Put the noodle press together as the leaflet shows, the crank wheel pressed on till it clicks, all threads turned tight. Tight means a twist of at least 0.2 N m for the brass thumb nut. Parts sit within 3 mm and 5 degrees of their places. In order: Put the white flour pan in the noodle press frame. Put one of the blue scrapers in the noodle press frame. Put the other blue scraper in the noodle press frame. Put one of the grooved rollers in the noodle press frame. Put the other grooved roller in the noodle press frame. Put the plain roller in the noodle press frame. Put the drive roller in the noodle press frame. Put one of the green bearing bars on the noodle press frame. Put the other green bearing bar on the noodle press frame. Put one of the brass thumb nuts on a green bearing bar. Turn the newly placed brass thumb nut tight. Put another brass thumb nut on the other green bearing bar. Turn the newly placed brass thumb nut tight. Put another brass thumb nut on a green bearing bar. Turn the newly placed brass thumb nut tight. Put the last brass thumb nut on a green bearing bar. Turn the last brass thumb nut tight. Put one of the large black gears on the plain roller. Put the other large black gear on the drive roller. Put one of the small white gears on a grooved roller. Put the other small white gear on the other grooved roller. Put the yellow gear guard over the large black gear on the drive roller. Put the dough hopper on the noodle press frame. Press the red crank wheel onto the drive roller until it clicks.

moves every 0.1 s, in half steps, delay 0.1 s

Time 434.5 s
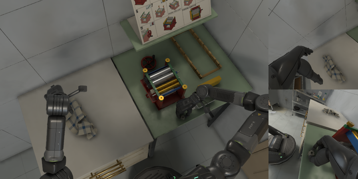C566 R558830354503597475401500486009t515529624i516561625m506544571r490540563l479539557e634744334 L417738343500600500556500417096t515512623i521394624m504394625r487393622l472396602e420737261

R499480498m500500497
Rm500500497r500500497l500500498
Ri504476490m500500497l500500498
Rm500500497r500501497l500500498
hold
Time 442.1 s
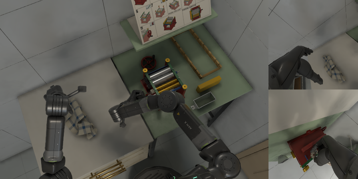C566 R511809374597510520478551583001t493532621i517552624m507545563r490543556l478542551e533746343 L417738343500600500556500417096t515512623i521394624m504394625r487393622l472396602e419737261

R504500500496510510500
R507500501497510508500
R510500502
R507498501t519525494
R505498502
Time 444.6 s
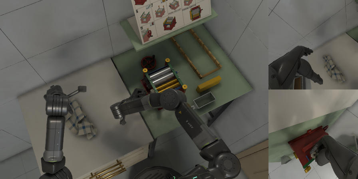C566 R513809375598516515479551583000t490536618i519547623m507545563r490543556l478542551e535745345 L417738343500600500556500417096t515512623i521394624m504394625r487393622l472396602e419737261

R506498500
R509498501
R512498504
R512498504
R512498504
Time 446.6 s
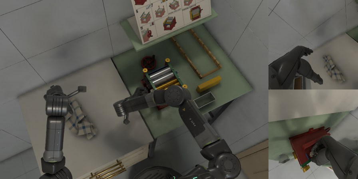C566 R516808376597516518476561575009t505528624i516562626m507543572r490540564l478540558e540742347 L417738342500600500556500417096t515512623i521394624m504394625r487393622l472396602e419737261

R502494499481490497500t516503499i498503499m500501501r500500502
R501492497482492499500t509498499i498506499r500500501
R501492497482492499500t498497500i500502500
R501492497484492498500t492494500i500503500
R501494497487494499500
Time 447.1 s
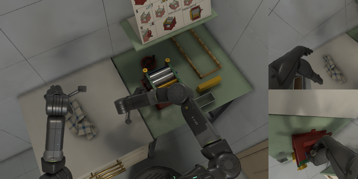C566 R516807377596517524472573562013t522528624i515568625m507544574r490540566l479539560e543740349 L417738343500600500556500417096t515512623i521394624m504394625r487393622l472396602e419737261

R502494499493496499500t495497500
hold
hold
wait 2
R500498500t500502500i500498500
Rt500505500i500496500
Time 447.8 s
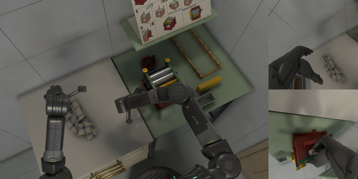C566 R516806377595517525471576558018t515524624i515569625m507544574r490540566l479539560e544739349 L417738343500600500556500417096t515512623i521394624m504394625r487393622l472396602e419737261

hold
R502498499t500504500i500496500
Rt500503500i500496500
Rt500503500i500496500
Ri501496499
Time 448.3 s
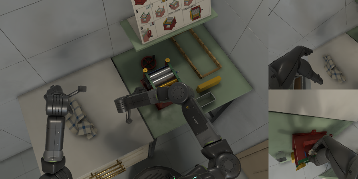C566 R516806377595517525471576558011t515529624i515565626m507544574r490540566l479539560e544739349 L417738343500600500556500417096t515512623i521394624m504394625r487393622l472396602e419737261

Rt501508498i502492498m500500497r500500497l500500498
Rt501512496i502489496l501500497
R504498498m500500497r500500497
R506498500t501513497i501488497m500500497r500500497l501501497
Ri501488497m500500497r500500497
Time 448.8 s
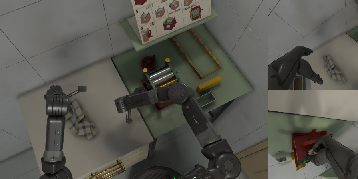C566 R516806377595517525471576558009t515530624i516564625m507544571r490540563l479539557e544739349 L417738343500600500556500417096t515512623i521394624m504394625r487393622l472396602e419737261

Rt501509498i501491498r500500498l500500499
Rt501503499i501497499m500500501r500500501l500499501
Rt500499500i501500500m500500502r500500502
Rt500499500i500501500
Rt500498500i500502500
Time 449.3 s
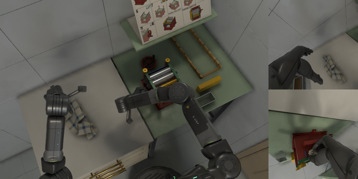C566 R516806377595517525471576558011t515529624i516565625m507544570r490540562l479539556e544739349 L417738343500600500556500417096t515512623i521394624m504394625r487393622l472396602e419737261

hold
Ri500501499
Rt500498500m500500501r500500501l500500501
Rt500498500i499502500m500500502r500500502l500500502
Rt500498500r500500502
Rm499500502r500500502l500500502
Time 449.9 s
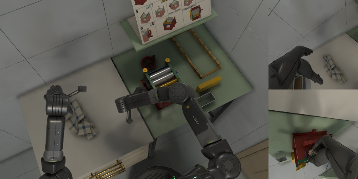C566 R516806377595517525471576558015t515526624i515568625m507544572r490540564l479539558e544739349 L417738343500600500556500417096t515512623i521394624m504394625r487393622l472396602e419737261

Ri500501500
Rt500499500r500500501
Rm500500501
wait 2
R493498494
R483498490498500501500
R476498495494506502500
R477496503489512505500
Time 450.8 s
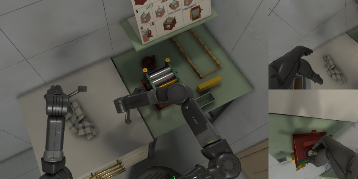C566 R513807376595518524471576558017t514525624i515569625m506544574r490540565l478539559e542740348 L417738343500600500556500417096t515512623i521394624m504394625r487393622l472396602e419737261

R481494512486518508500
R484494520482522510500
R488496522480522510500
R494496522482520510500
R496496512490512506500
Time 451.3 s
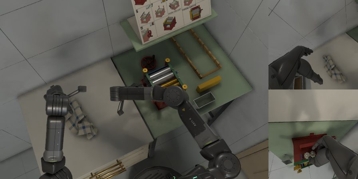C566 R509806380596527504475582551017t514525624i515569625m506544574r490540565l478539559e538743346 L417738343500600500556500417096t515512623i521394624m504394625r487393622l472396602e419737261

R500498504
hold
R502498499500500500500
hold
hold
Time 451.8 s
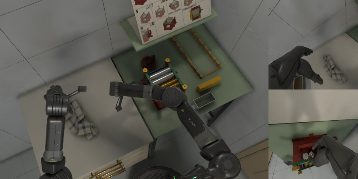C566 R509806381596528501475583550017t514525624i515569625m506544574r490540565l478539559e537744346 L417738343500600500556500417096t515512623i521394624m504394625r487393622l472396602e419737261

R504496498
R509496501
R514496503e502492504
R518498506
R518498508
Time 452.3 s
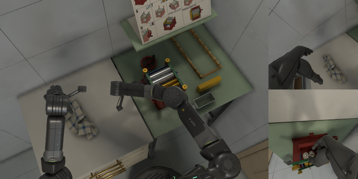C566 R510806382596528501475583550017t514525624i515569625m506544574r490540565l478539559e538743346 L417738343500600500556500417096t515512623i521394624m504394625r487393622l472396602e419737261

R518498506
R512498504
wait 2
Rt501502500i500498500
Rt501505500i500496500
hold
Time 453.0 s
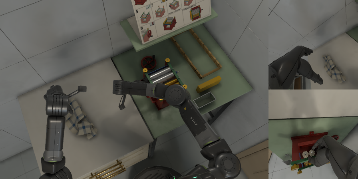C566 R513806383596528501475583550015t515526624i515568625m506544574r490540565l478539559e540742347 L417738343500600500556500417096t515512623i521394624m504394625r487393622l472396602e419737261

Rt500504500i500496500
Rt500503500i500496500
Rt500501500i500499500
Rt500505498i500495498m500500499r500501499l501501499
Rt501510497i502490497m500500497r500500497l501501497
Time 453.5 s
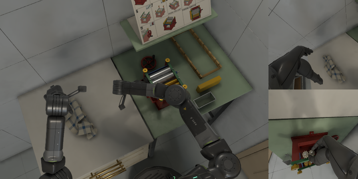C566 R513806383596528501475583550010t515529624i515565626m506544574r490540565l478539559e540742347 L417738343500600500556500417096t515512623i521394624m504394625r487393622l472396602e419737261

Rt501512497i502488497
R501496497m500500497r500500497l501500497
R498496496i501489497m500500497r500500497
Rm500500497r500500497l500500498
Rt501509498i501491498
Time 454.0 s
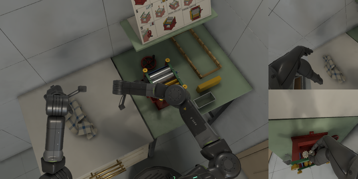C566 R512806383596528501475583550008t515531624i516564625m506544570r490540561l479540555e540742347 L417738343500600500556500417096t515512623i521394624m504394625r487393622l472396602e419737261

Rt500503499i500497499m500500501r500500501l500500501
Rt500499500i500501500m500500502
Rt500499500
Rt500498500i500502500
Rt500498500i500502500
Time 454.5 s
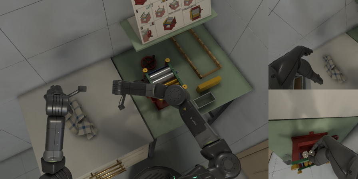C566 R512806383596528501475583550011t515529624i515566625m506544570r491540561l479540556e540742347 L417738343500600500556500417096t515512623i521394624m504394625r487393622l472396602e419737261

Rt500498500
Rt500498500m500500501r500500501l500500501
Rt500498500i500501500m500500502r500500502l500500502
Rt500498500
Rm500500502r500500502l500500502
Rm500500502r500500502l500500502
hold
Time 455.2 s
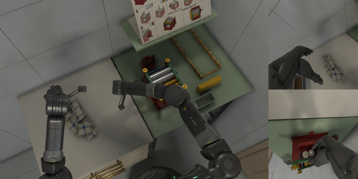C566 R512806383596528501475583550016t515525624i516569625m506544573r491540564l479539558e540742347 L417738343500600500556500417096t515512623i521394624m504394625r487393622l472396602e419737261

Rr499500502
R498498496
R488498492
R482498488
R479498487
R485498489
R492498492
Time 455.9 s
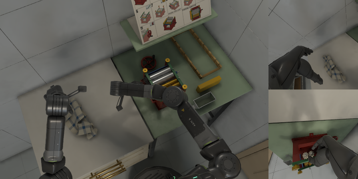C566 R509806381596528501475583550016t515525624i516569625m506544574r490540566l478539559e537743346 L417738343500600500556500417096t515512623i521394624m504394625r487393622l472396602e419737261

hold
hold
hold
B499498504
R502498499 B497492514
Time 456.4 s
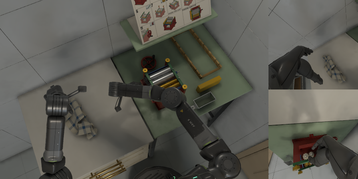C566 R508806380596528501475583550016t515525624i516569625m506544574r490540566l478539559e536743345 L417738342500600500556500417096t515512623i521394624m504394625r487393622l472396602e420737261

B494482529
B491473544
B489465556
B487459566
B486454572
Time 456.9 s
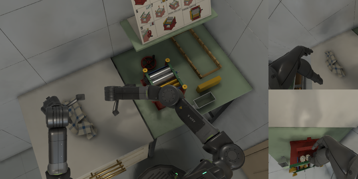C566 R501806379595528515468583546016t515525624i516569625m506544574r490540566l478539559e534743348 L416738329500600500567500426096t515512623i521394624m504394625r487393622l472396602e428737251

B486453574
B487455573
B488458569
B489462563
B490469551
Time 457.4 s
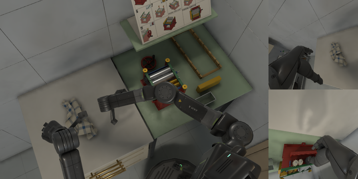C566 R489806375588528539457583536016t515525624i516569625m506544574r490540566l478539559e528744353 L420738305500600500585500447096t515512623i521394624m504394625r487393622l472396602e453737232

B492476538
B495485523
hold
hold
hold
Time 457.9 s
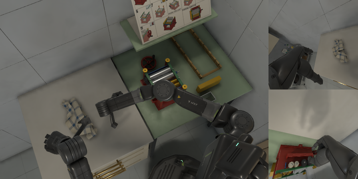C566 R485806374583528548454583531016t515525624i516569625m506544574r490540566l478539559e526744355 L424738297500600500589500455096t515512623i521394624m504394625r487393622l472396602e465737226

hold
hold
hold
hold
hold
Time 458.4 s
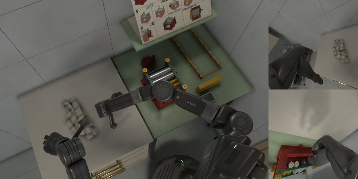C566 R484806373583528547454583532016t515525624i516569625m506544574r490540566l478539559e526743355 L423738296500600500589500455096t515512623i521394624m504394625r487393622l472396602e465737226

hold
hold
hold
Rt500499500i499501500
Rt500494501i500508501m499500507
Rt500482502i502518502m498507527
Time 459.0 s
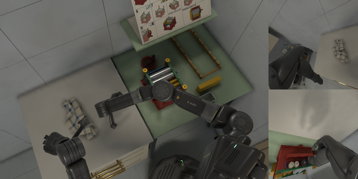C566 R484806373583528548454583532016t515525624i515569625m506544574r490540566l478539559e526744355 L423738296500600500589500455096t515512623i521394624m504394625r487393622l472396602e465737226

Rt500471500i505528500m498533545
Rt500470497i507525498m499555541
Rt500480497i506518497m500546522
Ri504509498m503529504
Rm502514500
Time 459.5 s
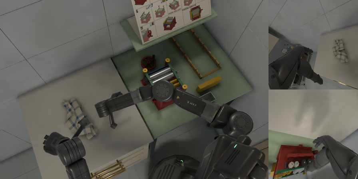C566 R484806373583528548454583532091t515491624i522602625m504592625r490540566l478539559e526744355 L423738296500600500589500455096t515512623i521394624m504394625r487393622l472396602e465737226

hold
hold
hold
R516474502499488509500t500508501i500494501m500496500
R531452502500476515500t500514501i500488501m500491500
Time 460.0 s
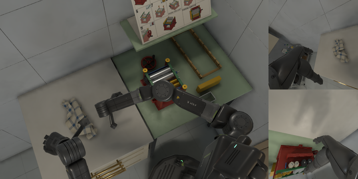C566 R484806373583528548454583532096t515488623i524606624m506606625r490540566l478539559e526744355 L423738296500600500589500455096t515512623i521394624m504394625r487393622l472396602e465737226

R553442508498470520500t500515501i500486501m500488500
R571452509494468522500t500512500i500488500m500488500
R582456514492466523500t500513500i500489500m500488500
R596458518490462522500t500514500i500489500m500488500e624450589
R611460523486458523500t500513500i500489500m500488500
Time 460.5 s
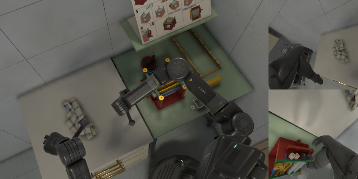C566 R496796376564542565435574516065t515508624i524587626m506590625r490540566l478539559e544729377 L423738296500600500589500455096t515512623i521394624m504394625r487393622l472396602e465737226

R623464524481454523500t500510500i500488500m500488500
R629468524477450523500t500502500i500495500m500490500
R626474525473450518500t500502500i500495500m500495500
R619480526471450514500m500499500
R613486526470450511500t500501500i500498500m500498500
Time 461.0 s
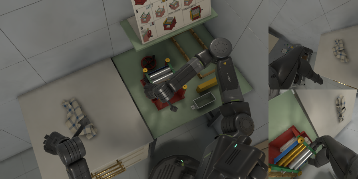C566 R526788383521565573424558471037t515521625i524572626m506573626r490540566l478539559e604729395 L424738296500600500589500455096t515512623i521394624m504394625r487393622l472396602e465737226

R609490526469450509500t500503499i500498499m500497499
R607496527469450504500t500501500i500500499m500499500
R606500530468450501500i500501500
R602506531468450496500e599564430
R597510529469452493500
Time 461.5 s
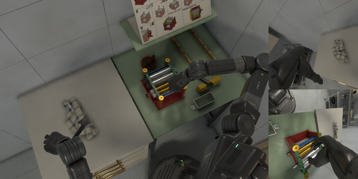C566 R549787388491581558440542432034t515522624i524571625m506571625r490540566l478540559e641744383 L424738296500600500589500455096t515512623i521394624m504394625r487393622l472396602e465737226

R591516527472454490500
R587520526476456489500
R590526528476454484500
R599534530474450480500e505500496
R602542531476448478500e494492507
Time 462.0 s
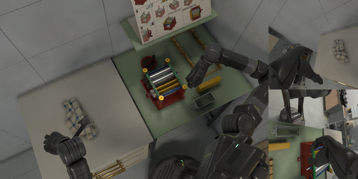C566 R573793395478593528479524405034t515522624i524572625m506572625r490540566l478539559e652752373 L424738296500600500589500455096t515512623i521394624m504394625r487393622l472396602e465737226

R602548531477446475500e489474515
R592554529479446472500e479460526
R584556525483444470500e472454531
R565556521486448471500
R542554513489454474500
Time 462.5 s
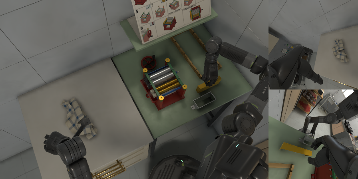C566 R594805401488599505522507403034t515522624i524572625m506572625r490540566l478539559e650746376 L424737296500600500589500455096t515512623i521394624m504394625r487393622l472396602e465737226

R522538506494468481500
R509518501
R504502498500496496500
hold
R501498497
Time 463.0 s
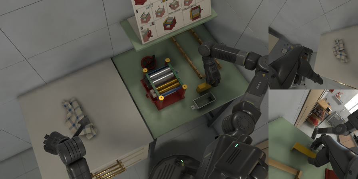C566 R601813403500600498544498410034t515522624i524572625m506572625r490540566l478539559e644743381 L423738296500600500589500455096t515512623i521394624m504394625r487393622l472396602e465737226

hold
hold
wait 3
R498496496
hold
hold
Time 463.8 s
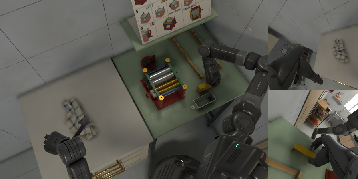C566 R601813403501600498544498410034t515522624i524572625m506572625r490540566l478540559e643743381 L424738296500600500589500455096t515512623i521394624m504394625r487393622l472396602e465737226

hold
R498506496
R498516496
R498520496
R499518498
R499510498
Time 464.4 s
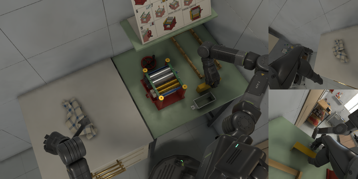C566 R600816402501600498544498410034t515522624i524572625m506572625r490540566l478539559e642742382 L424738296500600500589500455096t515512623i521394624m504394625r487393622l472396602e465737226

hold
hold
Rt500503500i500497500m500497500
Rt500505500i500495500m500495500
Rt500505500i500495500m500495500
Rt500505500i500495500m500495500
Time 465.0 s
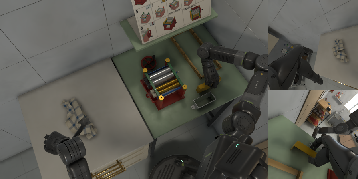C566 R600817402501600498544498410029t515525624i524569625m506569626r490540566l478539559e642742382 L424738296500600500589500455096t515512623i521394624m504394625r487393622l472396602e465737226

Rt500504500i500495500m500495500
Rt500501500i500499500m500499500
Rt500505498i500498499m500498498r500501499
Rt501510497i499497499m500497498r500500497l500500497
Rl501500497
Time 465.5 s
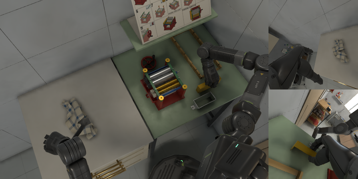C566 R600817402501600498544498410024t515527625i524566626m506566626r490540566l478539559e642742382 L424738296500600500589500455096t515512623i521394624m504394625r487393622l472396602e465737226

R500488496i499496499m500495499r500500497
R500480496r500500497l501501498
R501482497l501500498
R499490498r500500497l500500498
hold
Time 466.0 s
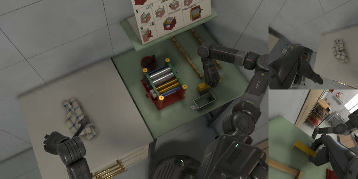C566 R600815402501600498544498410022t515529624i523566625m506565626r490540561l479540555e643742382 L424738296500600500589500455096t515512623i521394624m504394625r487393622l472396602e465737226

Rr500501497l500500498
hold
Rr500501498l500501498
hold
hold
R491472493504512505500r500501499l500501499
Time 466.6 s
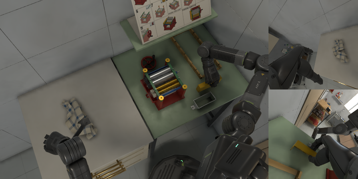C566 R600815402501600498544498410022t515529624i523566625m506565626r490541557l478541552e642742382 L424738296500600500589500455096t515512623i521394624m504394625r487393622l472396602e465737226

R476446490506528508500
R457418485505544511500
R440404482504554509500t500508498r500501499
R427396481503558507500e505508496
R418396480503558507500e493506505
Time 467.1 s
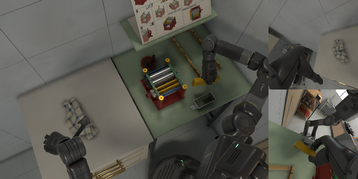C566 R590799400494600503515504401022t515529624i523566625m506565626r490542556l478542551e646743379 L424738296500600500589500455096t515512623i521394624m504394625r487393622l472396602e465737226

R416408481500554506500e485502511
R415420479499552503500e480498515
R410432481496550502500
R401440481496550502500
R389450484496552500500
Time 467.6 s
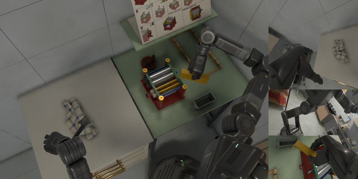C566 R569778396493600506470504405022t515529624i523566625m506565626r490542556l478542551e642743382 L424738296500600500589500455096t515512623i521394624m504394625r487393622l472396602e465737226

R378462482495552498500
R369476481493552499500
R367488482494550500500
R369502481494548500500
R372514480494544502500
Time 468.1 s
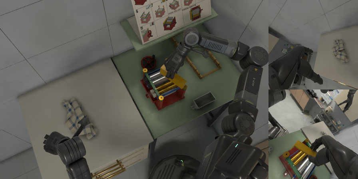C566 R538772392497600503433500426022t515529624i523566625m506565626r490542556l478542551e628737390 L423738296500600500589500455096t515512623i521394624m504394625r487393622l472396602e465737226

R378530482494542502500
R392540485496540502500e434486514
R422546489499532503500
R452544494499522503500
R481532497
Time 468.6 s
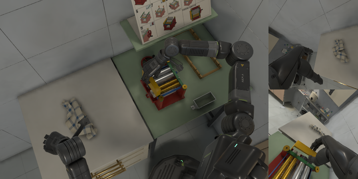C566 R512780388497600499413497451022t515529624i523566625m506565626r490542556l478542551e611733395 L423738296500600500589500455096t515512623i521394624m504394625r487393622l472396602e465737226

R496514500501504502500
hold
hold
hold
hold
